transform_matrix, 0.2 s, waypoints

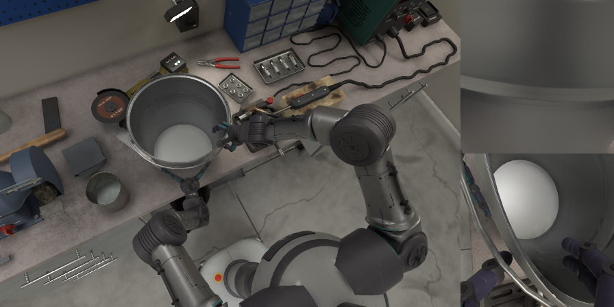R 430 -27 239, 46 29 -84, 86 7 50, 36, tips 0 -24 96, 8 23 97, -8 24 97. L 443 75 118, 96 -28 -9, -28 -96 0, 83, tips 0 69 83, 8 -72 81, -8 -70 83. Camera 165 173 947, 28 -26 -92, -47 -88 11
right matrix: -0.202 0.863 0.464 0.430 0.954 0.067 0.292 -0.027 0.221 0.502 -0.837 0.239; gripper: 0.036; thumb: 0.000 -0.024 0.096; index: 0.008 0.023 0.097; middle: -0.008 0.024 0.097
left matrix: 0.086 -0.279 0.956 0.443 -0.030 -0.960 -0.277 0.075 0.996 -0.005 -0.091 0.118; gripper: 0.083; thumb: 0.000 0.069 0.083; index: 0.008 -0.072 0.081; middle: -0.008 -0.070 0.083

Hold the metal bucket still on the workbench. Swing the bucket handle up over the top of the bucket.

right matrix: -0.097 0.883 0.459 0.429 0.934 -0.078 0.348 -0.030 0.344 0.462 -0.817 0.252; index: 0.008 0.024 0.097
left matrix: 0.086 -0.280 0.956 0.444 -0.030 -0.960 -0.278 0.075 0.996 -0.005 -0.091 0.118; thumb: 0.000 0.068 0.084; index: 0.008 -0.070 0.083; middle: -0.008 -0.068 0.085
